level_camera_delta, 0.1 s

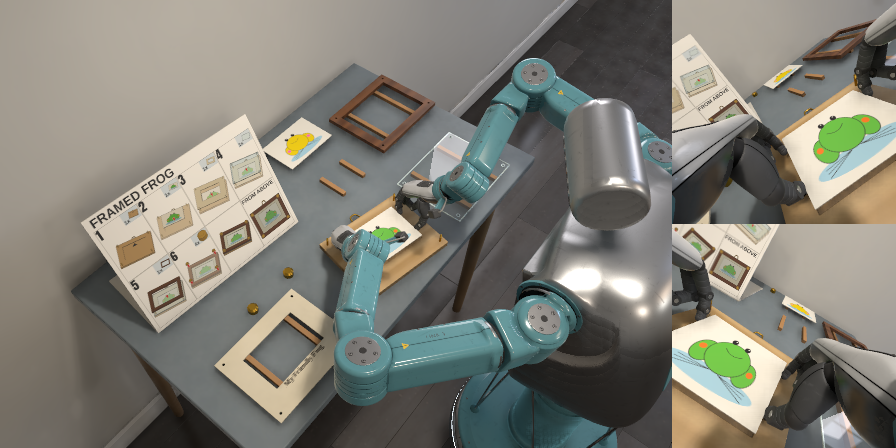R 165 1201 914, -15 98 -12, -62 0 79, 29, tips 13 17 124, 15 78 125, 6 44 72. L 29 1202 806, 15 98 12, 62 0 -78, 29, tips 16 -16 124, 16 -77 125, 6 -43 74. Base. Camera 1234, -1 80 60, 100 1 0

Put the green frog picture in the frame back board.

R507499505500500500499t503500500i501499500m500500500 L493499494500500500498t504498501i500500500m500500500 B500500500
